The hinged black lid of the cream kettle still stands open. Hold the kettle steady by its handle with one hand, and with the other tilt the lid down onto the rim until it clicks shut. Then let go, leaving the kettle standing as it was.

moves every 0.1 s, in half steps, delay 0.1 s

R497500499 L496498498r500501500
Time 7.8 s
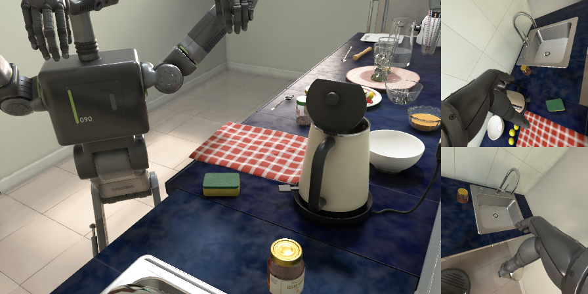C529 R418546445500600500525500403096t515488623i521606624m504606625r487607622l472604602e339529473 L500546482500600500475500597096t515512623i521394624m504394625r487393622l472396602e509546565

R500500496501500497500t500506501i500494501m500494500r500494500l500496502 L500500496501500497500t500494501i500506501m500506500r500506500l500504502
R504500491501500495500t500511501i500489501m500488500r500488500l500491504 L501504490502500496500t500489501i500511501m500512500r500512500l500509504
R512502484505498488500t500511501i500488501m500488500r500488500 L503512482504498491500t500488501i500512501m500512500r500512500
R521506476509498479500t500512500i500488500m500488500r500488500 L508518470505496485500t500487500i500512500m500512500r500512500
R529512467512496472500t500505501i500498500m500499500r500494500l501495503 L512526461507496480500t500495500i500502500m500502500r500506500l501505503
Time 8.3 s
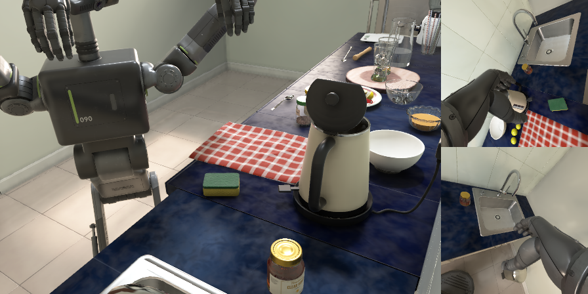C529 R422547442511599504526501403072t515503624i521589626m504591625r488591622l472595606e338531470 L502549479507600503474499596071t515496624i521411626m504409625r488410622l472405606e508544564

R535516461511496468500t501518500i500492500m500496500r500495500l501493503 L516532452509496476500t500489500i500505500m500503500r500506500l501507503
R540522458512496465500t500503500i500497500m500496500 L518536448510496473500t500497500i500502500m500503500r500502500l501508502
R543524459514496464500t500509500i500495500m500496500l500497501 L519536445510496473500t500497500i500504500m500505500r500504500l500505501
R544528461514496464500t501522496i500487499m500490499 L520538447508496474500i500503500m500505500
R542530462514496464500t500496500i500501500m500499500 L520540447508494474500t500487499i500505500m500503500r500502500e498490453
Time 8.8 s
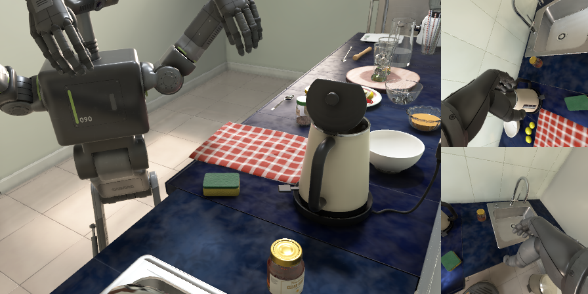C529 R433552433536592515530504405050t516518625i521581626m504585625r488588622l473589609e336540459 L507558467527596511470497595062t515491624i521414626m504414625r488415622l473413609e505538556

R541532463513496462500 L520540447508494474500t501473496i500512499m500506499e503494445
R542534462513496462500 L521542444510496473500t500498500i500502500m500502500e506500439
R541534463512496465500 L521542444510496473500t500513501i500496500m500499500e509506435
R539536464512496465500 L523542443509496472500e513514430
R537536465514496464500 L523542443507496473500e513518427
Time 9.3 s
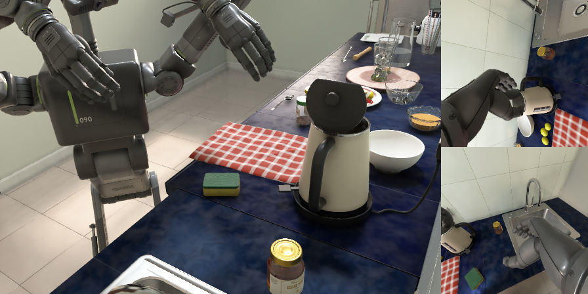C529 R447561423564572528535505407064t515508625i521586626m504587625r488587622l472589609e334552449 L515570452550584522465497593059t515490625i521416625m504416625r488415622l472413609e507539540

R536538466514496464500 L523542443508496474500e511520427
R535536468512496465500 L523544443508494474500e507524424
R532536472511496463500 L524544445508494474500e503524425
R530534476513498462500 L524544445510496473500e499526427
R526532478514498464500 L522542446510496473500e497532428
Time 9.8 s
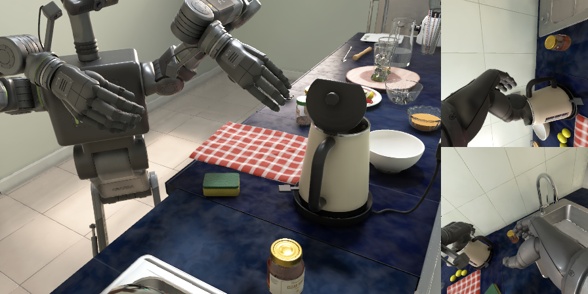C529 R456569416580547536539504408064t515507625i521586626m504587625r488587622l472589609e334568440 L522580438564570530460497592061t515491625i521416625m504415625r488415622l472413609e508545520

R523530480512496465500 L522544446508496474500e496538426
R519530482512496465500 L524544445508496474500e492538426
R515524487512496465500 L523540448508496474500e490540432
R511522491511496468500 L519538452508496474500e486538436
R508516493510496473500 L516532460505498481500e488534447
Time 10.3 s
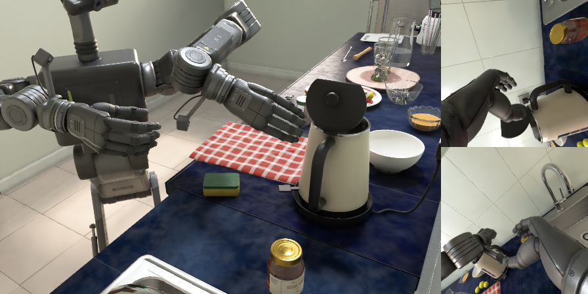C529 R462575412589517543544501410064t515507625i521586626m504587625r488587622l472589609e335586436 L529591424577552538456499590061t515491625i521416625m504415625r488415622l472413609e506555502

R504510495508498477500 L514524469503500489500e494532462
R500506500506500483500 L510518478501500495500e501530474
R499504503504500491500 L506512487e501522481
R499500503502500496500 L503502494e499510491
Le500506496
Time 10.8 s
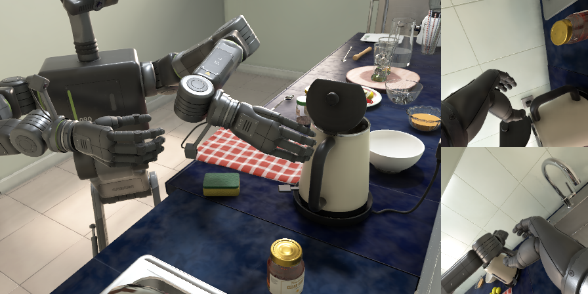C529 R463577411589504545545500410064t515507625i521586626m504587625r488587622l472589609e336593435 L532596419579547540455500589061t515491625i521416625m504415625r488415622l472413609e505560496

hold
L497498502
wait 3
R496496505 L495496503
R494496506 L493494504
hold
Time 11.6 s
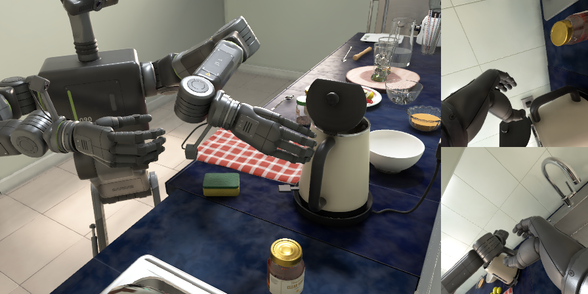C529 R463577411589504544545501410064t515507625i521586626m504587625r488587622l472589609e336593435 L532595419579547539455500590061t515491625i521416625m504415625r488415622l472413609e505561496

hold
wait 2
R497500502 L498500501
R497510502e503526498 L498510501e501514497
R498524501e506548494 L498524501e500526496
R498542501e507564492 L498540501e500538496
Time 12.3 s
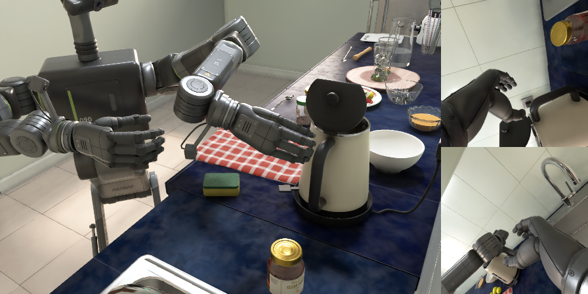C529 R463579411590504544544500410064t515507625i521586626m504587625r488587622l472589609e336598434 L531597419579547539455500590061t515491625i521416625m504415625r488415622l472413609e506563496

R498550501e503568489 L497550499e500540496
R498558501502500499500e501574490 L497558499501500502500e500542493
R497552499e501566490 L498550501e500538493
R497546502e501558490 L498542501e500534496
R497540502e500554488 L497540502e500534496
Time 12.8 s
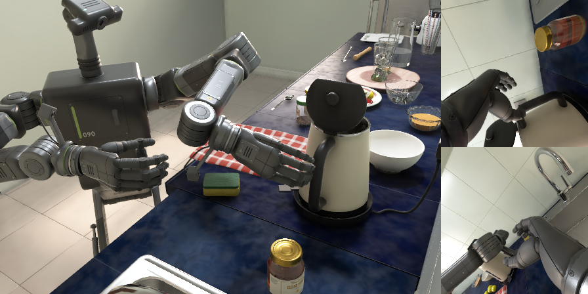C529 R463593410589503544544501410064t515507625i521586626m504587625r488587622l472589609e336614432 L532611418579547540456499590061t515491625i521416625m504415625r488415622l472413609e506573495

R498544504e502560487 L497544502e499536494
R498544501e504562486 L498544501e500538493
R498542501e504562486 L498542501e500536493
R497540502e504562486 L497540502e501534495
R496538505e504564486 L498536504e500532496
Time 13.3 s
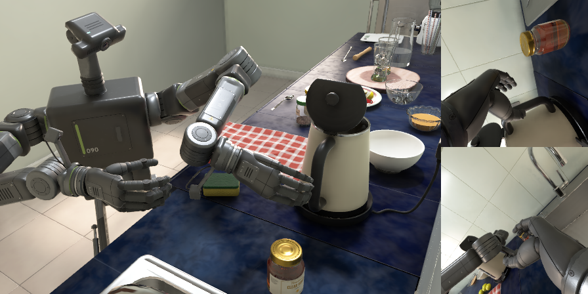C529 R463605410589503545545501410064t515507625i521586626m504587625r488587622l472589609e337630428 L532624418579547540456499590061t515491625i521416625m504415625r488415622l472413609e506582494

R496538505e507568484 L498536504e498530497
R497530506e509566483 L498530504e499530498
R497516506e512556486 L496516505499500498500e500524500
R498500508497498499500e511534491 L497500506
hold
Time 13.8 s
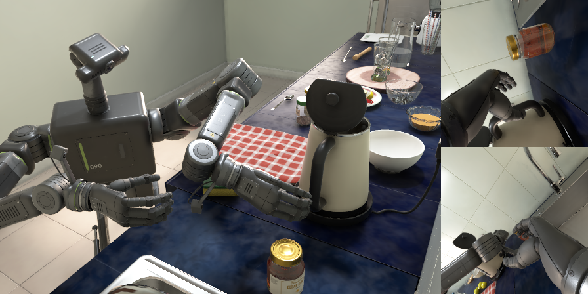C529 R463612411589503544544501410064t515507625i521586626m504587625r488587622l472589609e339644424 L532631418579547539456500590061t515491625i521416625m504415625r488415622l472413609e507588494

hold
hold
L497500499
hold
E505493
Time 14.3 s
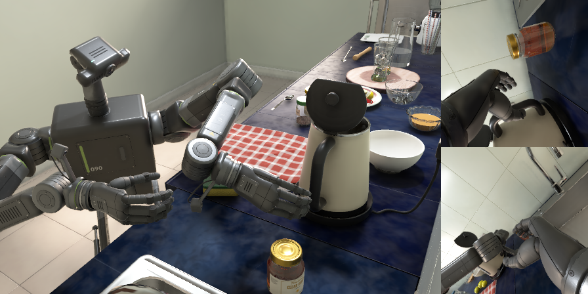C529 R463612411589504545545500411064t515507625i521586626m504587625r488587622l472589609e339644425 L532630419579547539456500590061t515491625i521416625m504415625r488415622l472413609e507588494

E516473
E528453
E533446
E525459
hold
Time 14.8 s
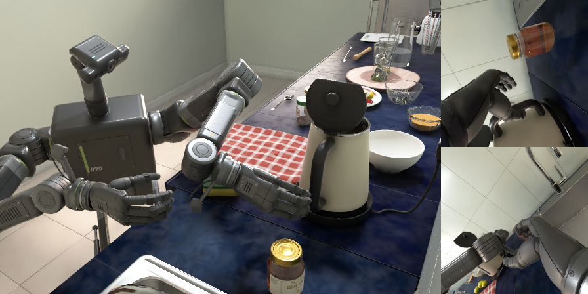C529 R463612411589504545545500411064t515507625i521586626m504587625r488587622l472589609e339644425 L531630419579547539456500590061t515491625i521416625m504415625r488415622l472413609e507588494

hold
hold
hold
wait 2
L502502506
L508506510e516512507
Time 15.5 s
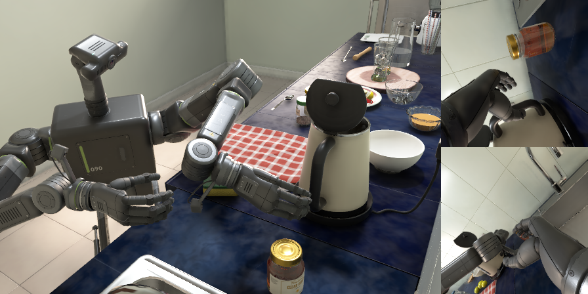C529 R463612411589504545545500411064t515507625i521586626m504587625r488587622l472589609e339644425 L532630419579547539456500590061t515491625i521416625m504415625r488415622l472413609e507588495

L520512518500502500500e532526515
L531518522499504498500e544536523
L537522526501506497500e543538526
L539522525e537532528
L538522523501504497500
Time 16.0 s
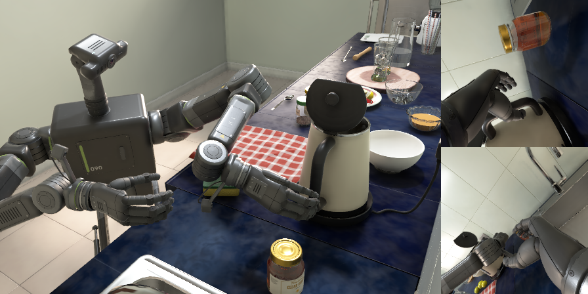C529 R463612411589504545545500411064t515507625i521586626m504587625r488587622l472589609e339644425 L540636424581546537458500591061t515491625i521416625m504415625r488415622l472413609e516595501

L537520522501506497500
L533518521
L529514518499504498500t500497500i500503500m500503500r500503500l500503500
L520510511t500491500i500508500m500508500r500508500l500509500
L512506508502502499500t500488500i500512500m500512500r500512500l500512500
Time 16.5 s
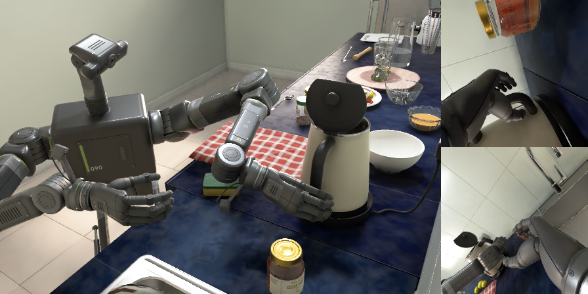C529 R463612411589504545545500411064t515507625i521586626m504587625r488587622l472589609e339644425 L549640428583545534462500592054t515488625i521419625m504419625r488419622l472418609e522599507

R496498502 Lt500489500i500512500m500512500r500512500l500512500
L499498503t500490500i500512500m500512500r500512500l500512500
Lt500503500i500513500m500512500r500512500l500512500
Li500506500m500505500r500505500l500505500
Li500506500m500505500r500506500l500505500
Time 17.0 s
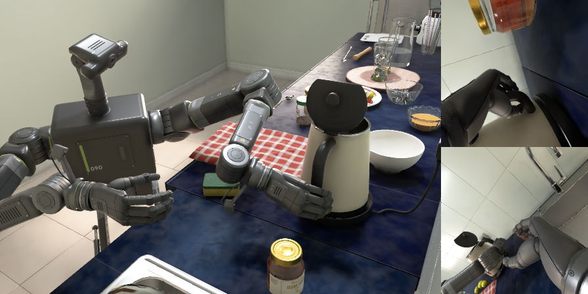C529 R463612411589504545545500411064t515507625i521586626m504587625r488587622l472589609e339644425 L549641428583544534462499593030t515482625i521438626m504437625r488437622l472436609e522600508

Li500506500m500505500r500505500l500505500
Li500506500r500506500l500505500
Li500507500m500505500r500506500l500506500
Li500501499m500505500r500506500l500505500
Lm500505500r500506500l501505500
